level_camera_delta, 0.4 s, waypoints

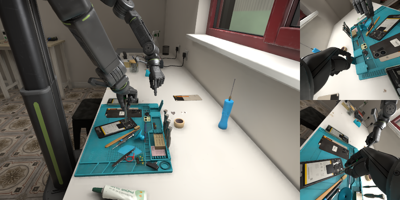R -90 326 573, 1 100 -1, 30 1 95, 3, tips 12 31 104, 20 45 106, 5 47 105, -8 35 52, -18 34 47. L 26 338 781, -5 100 -1, -38 -1 92, 0, tips 28 -65 79, 24 -89 104, 5 -33 54, -8 -32 49, -18 -31 46. Base. Camera 1180, 1 45 89, 100 -2 0

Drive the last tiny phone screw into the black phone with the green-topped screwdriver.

R503499496500398501497t501503499i500498499m500499500r500500500l500500500 L500500500500500500500t500500500i500497498m500500500r500500500l500500500 B500500500
